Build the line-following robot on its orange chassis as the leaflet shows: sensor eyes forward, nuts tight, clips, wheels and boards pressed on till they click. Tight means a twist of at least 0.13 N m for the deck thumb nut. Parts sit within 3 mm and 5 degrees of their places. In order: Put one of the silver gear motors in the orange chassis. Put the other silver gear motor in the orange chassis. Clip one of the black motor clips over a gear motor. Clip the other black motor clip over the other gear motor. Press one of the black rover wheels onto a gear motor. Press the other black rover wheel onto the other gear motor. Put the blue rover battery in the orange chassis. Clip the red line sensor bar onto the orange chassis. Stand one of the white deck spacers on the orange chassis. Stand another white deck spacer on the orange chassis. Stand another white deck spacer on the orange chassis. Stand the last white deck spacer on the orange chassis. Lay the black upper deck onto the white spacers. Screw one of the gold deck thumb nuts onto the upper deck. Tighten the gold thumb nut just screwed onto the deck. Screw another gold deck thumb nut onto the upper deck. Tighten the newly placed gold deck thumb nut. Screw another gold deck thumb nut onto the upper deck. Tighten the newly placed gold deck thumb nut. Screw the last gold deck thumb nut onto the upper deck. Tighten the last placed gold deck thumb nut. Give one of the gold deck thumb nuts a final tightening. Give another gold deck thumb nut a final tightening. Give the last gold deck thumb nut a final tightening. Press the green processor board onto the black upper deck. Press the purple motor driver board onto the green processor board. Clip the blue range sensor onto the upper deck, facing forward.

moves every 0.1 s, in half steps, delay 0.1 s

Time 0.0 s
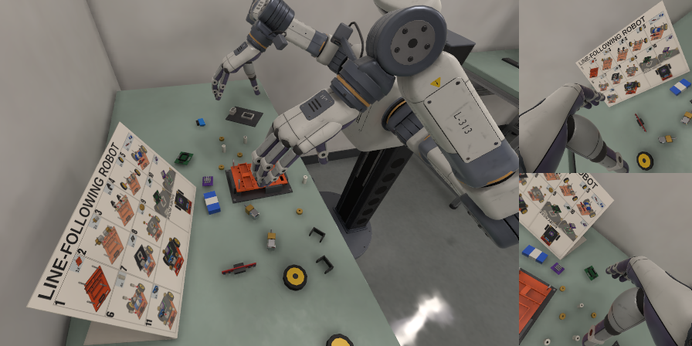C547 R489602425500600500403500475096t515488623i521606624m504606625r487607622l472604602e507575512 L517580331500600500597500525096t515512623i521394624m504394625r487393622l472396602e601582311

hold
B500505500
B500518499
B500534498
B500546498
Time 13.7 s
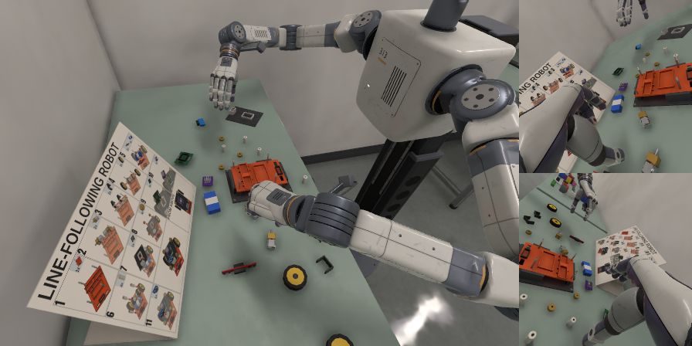C547 R480621442496594466488466407096t515488623i521606624m504606625r487607622l472604602e538603537 L509631341487596525576526441045t515495624i516414625m506456574r490460566l479461559e609600288

L519576491499436467500t500497500i500503500
L519580491499438469500t501484498i501517498m500500498r500500498l500500499
L515576491498448475500t500498500i500504500m500501500r500500499l501500500
L509564495498468484500t499497500i499501500m500500501r500500501
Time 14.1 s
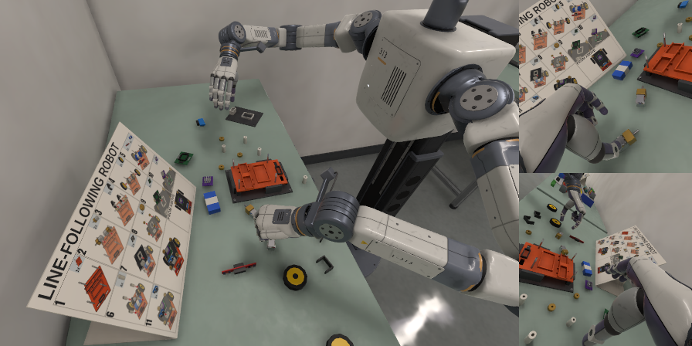C547 R480621442496594466487466407096t515488623i521606624m504606625r487607622l472604602e538603537 L514647339499598522598505480024t516481624i516428625m506456573r490460565l479461559e613600287

L505546498497486492500i499495501m500500501r500500501l500500501
L503524499
L501506498498498499500
hold
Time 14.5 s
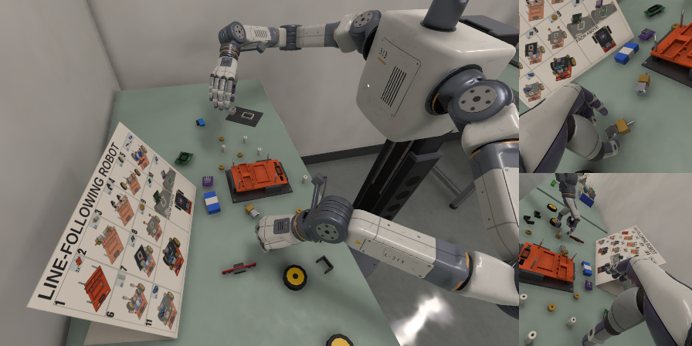C547 R480621442496594466488466407096t515488623i521606624m504606625r487607622l472604602e538603537 L515655338502598521600500490026t515482624i515424625m506457574r490460566l479461560e612603288

hold
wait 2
L499514502500498500500t500494500i500505500
L498528504500496500500
L498536504i500505500
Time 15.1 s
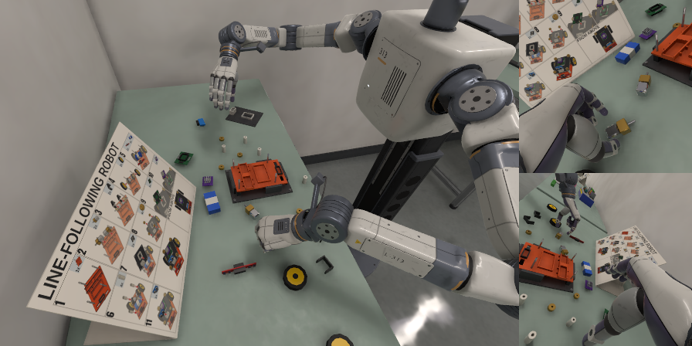C547 R480621442496594466488466407096t515488623i521606624m504606625r487607622l472604602e538603537 L515656338502598520600500491025t515481624i515425626m506457574r490460566l478461560e612603288

L499530502502498501500t500496500i500505500
L500520500t500496500i500505500
Lt500496500i500506500
Lt500496500i500506500
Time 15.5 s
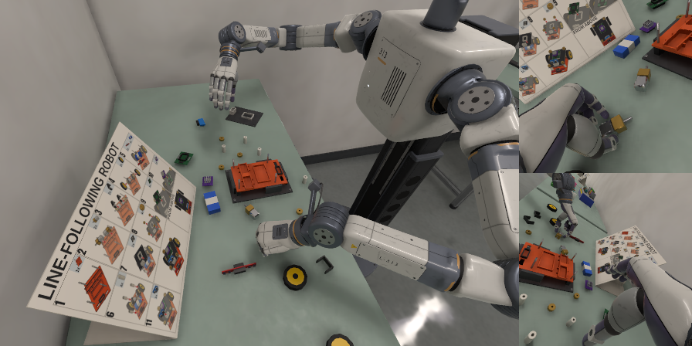C547 R480621442496594466488466407096t515488623i521606624m504606625r487607622l472604602e538603537 L515662339501598521600500493015t515475624i515432626m506457574r490460566l478461560e612606289

Lt500496500i500506500
Lt500496500i500506500
Lt500499499i500503499
Lt501494498i501507497m500500499r500500499l500500499
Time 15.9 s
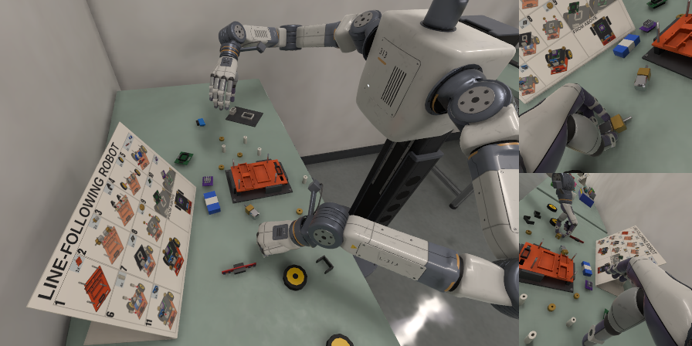C547 R480621442496594466488466407096t515488623i521606624m504606625r487607622l472604602e538603537 L515662339501598521600500493009t515471625i515437626m506457574r490460566l478461560e612606289

Lt501488497i502512496m500500497r500500497l501500497
Lt501485496i502514496
Li502513496m500500497r500500497l501499497
Lt501485496i502514496m500500497r500500497l501500497
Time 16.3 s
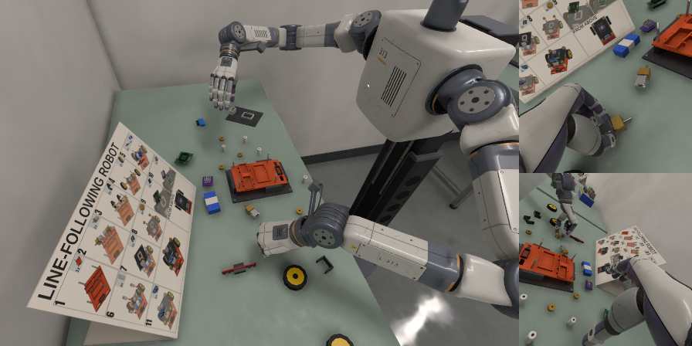C547 R480621442496594466488466407096t515488623i521606624m504606625r487607622l472604602e538603537 L515662339501598521600500493008t515471624i515439625m506456572r490460564l479461557e612606289

L499490508500498500500t502485496m500500497r500500497l500500498
L493474521m500500497r500500497l500500498
L483460547498494499500
L472456582497490501500m500500497r500499497l500499498
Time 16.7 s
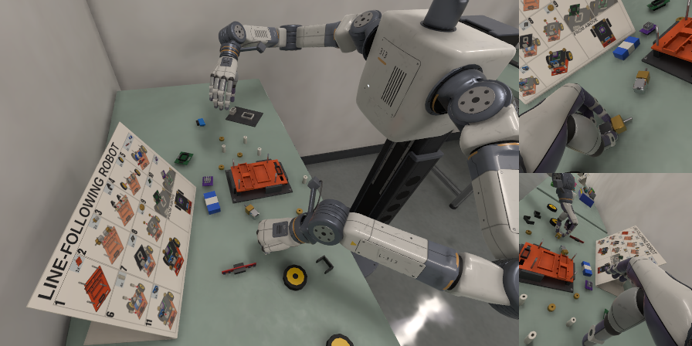C547 R480621442496594466488466407096t515488623i521606624m504606625r487607622l472604602e538603537 L514660340501598521600500494008t515471624i515439626m506456569r490460560l479460555e611606289

L463456608499486502500
L460458618499482502500
L461460623497480501500m500500497r499499498l500499498
L461460623497478501500
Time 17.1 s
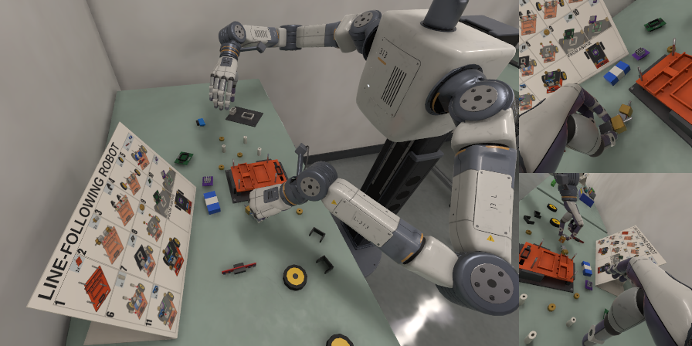C547 R480621442496594466488466407096t515488623i521606624m504606625r487607622l472604602e538603537 L507651360499598520600501504008t515471624i515439626m506456566r490459558l479459553e596616297

L460458624499478502500e382530594
L459460622498480504500i502514495m500499499r500498499e388516599
L462476614498484504500e406512598
L468504595499490502500
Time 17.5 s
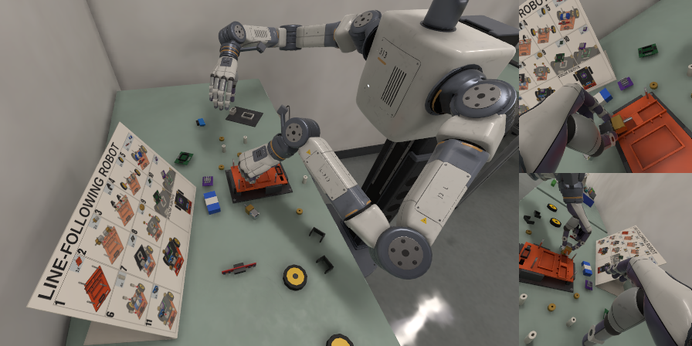C547 R480621442496594466488466407096t515488623i521606624m504606625r487607622l472604602e538603537 L499643386494598519598502519008t515470624i515439626m507456563r490458556l478459551e572623316

L481528562500494500500
L491542529
L499538506
L501520498
